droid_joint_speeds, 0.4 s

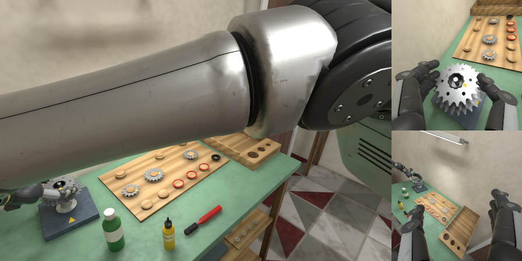R joints 40 51 -4 133 -66 2 164, 513 -111 537, 51 81 -28, 85 -43 31, 126, tips 0 -75 145, 23 74 147, 0 74 147, -23 74 147. L joints 21 80 -70 51 19 57 154, 482 666 136, 71 -47 -52, -64 -74 -21, 73, tips 0 50 145, 23 -42 147, 0 -41 147, -23 -49 146. Torso joints 859. Base. Camera -116 427 603, 84 -24 -49, -27 -96 2

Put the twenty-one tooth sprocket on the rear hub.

[0.00, 0.00, 0.00, 0.00, 0.00, 0.00, 0.00, 0.00, 0.000, 0.000, 0.000, 0.000, 0.000, 0.000, 0.000, 0.000, 0.000, 0.000, 0.000, 0.000, 0.00, -0.04, 0.01, -0.06, -0.01, 0.02, -0.01, 0.54, 0.000, 0.000, 0.000, 0.000, 0.000, 0.000, 0.000, 0.000, 0.000, 0.000, 0.000, 0.000, 0.000, 0.000, 0.000, 0.000]
